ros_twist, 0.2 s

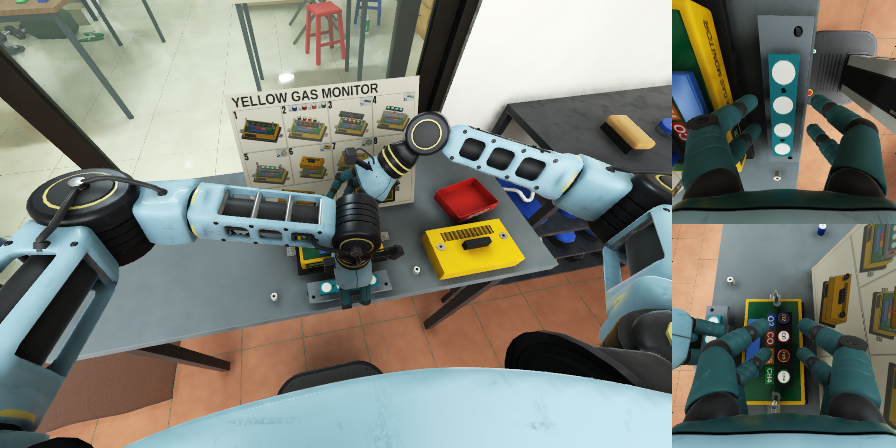R 446 -85 121, 0 67 -74, 100 0 0, 29, tips 19 -22 131, 19 22 131, -19 23 131, -19 -22 131. L 307 -79 38, 0 0 -100, -100 1 0, 54, tips 19 36 131, 19 -35 131, -19 -35 131, -19 35 131. Base. Head -11 56. Camera 123 -15 550, 55 -10 -83, -19 -98 0

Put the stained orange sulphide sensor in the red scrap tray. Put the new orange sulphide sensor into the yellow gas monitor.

right_twist: {linear: {x: 0.000, y: 0.000, z: 0.000}, angular: {x: 0.00, y: 0.00, z: 0.00}}
right_gripper: {position: 0.028}
right_thumb: {thumb_x: 0.000, thumb_y: 0.000, thumb_z: 0.000}
right_index: {index_x: 0.000, index_y: 0.000, index_z: 0.000}
right_middle: {middle_x: 0.000, middle_y: 0.000, middle_z: 0.000}
right_ring: {ring_x: 0.000, ring_y: 0.000, ring_z: 0.000}
left_twist: {linear: {x: 0.045, y: 0.078, z: 0.104}, angular: {x: -0.18, y: 0.00, z: 0.04}}
left_gripper: {position: 0.054}
left_thumb: {thumb_x: 0.000, thumb_y: 0.000, thumb_z: 0.000}
left_index: {index_x: 0.000, index_y: 0.000, index_z: 0.000}
left_middle: {middle_x: 0.000, middle_y: 0.000, middle_z: 0.000}
left_ring: {ring_x: 0.000, ring_y: 0.000, ring_z: 0.000}
cmd_vel: {linear: {x: 0.000, y: 0.000}, angular: {z: 0.00}}
head: {pan: 0.00, tilt: 0.00}
